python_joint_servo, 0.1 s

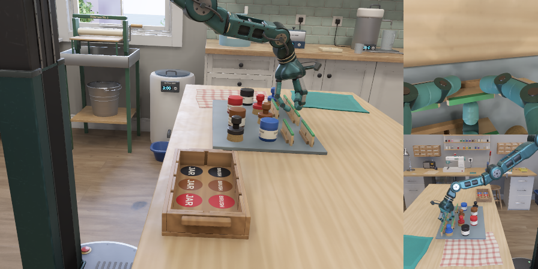R joints -14 50 31 16 -46 122, 683 127 927, 19 -26 -95, -54 -83 12, 25, tips 0 -21 152, 18 10 151, -18 10 152. Torso joints 791. Base. Camera 376 -1029 1251, 0 94 -35, 100 1 4
arm.servo_j([-0.243, 0.867, 0.536, 0.285, -0.808, 2.130])
arm.gripper.move(0.025)
arm.move_thumb(0.000, -0.021, 0.152)
arm.move_index(0.018, 0.010, 0.151)
arm.move_middle(-0.018, 0.010, 0.152)
torso.move(0.791)
base.move(0.000, 0.000, 0.000)

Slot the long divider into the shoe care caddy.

arm.servo_j([-0.242, 0.867, 0.522, 0.292, -0.794, 2.121])
arm.gripper.move(0.028)
arm.move_thumb(0.000, -0.022, 0.152)
arm.move_index(0.020, 0.012, 0.152)
arm.move_middle(-0.019, 0.011, 0.152)
